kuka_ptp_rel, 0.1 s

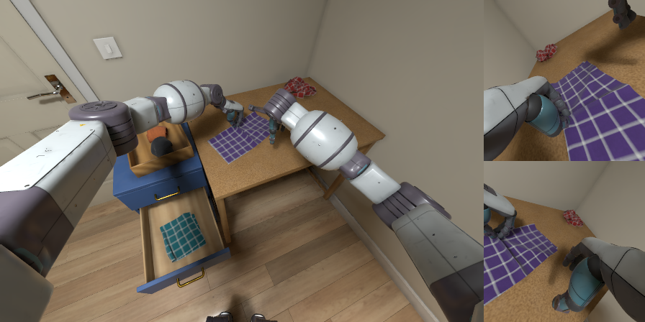R joints 62 28 -52 98 17 -94 69, 772 -121 924, -1 0 -100, 91 -41 0, 74, tips 21 11 153, 30 106 154, 6 105 154. L joints 89 21 -93 48 98 -37 -24, 930 79 836, 0 0 -100, -72 70 0, 0, tips 22 -52 151, 30 -69 153, 6 -67 151. Torso joints 524. Base. Head 3 52. Camera 158 4 1492, 62 3 -78, 5 -100 0

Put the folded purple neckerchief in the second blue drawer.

R: GRIP(74.6)
L: PTP_REL {A1 0.15, A2 0.10, A3 0.78, A4 0.01, A5 0.64, A6 -1.00, A7 -1.92}
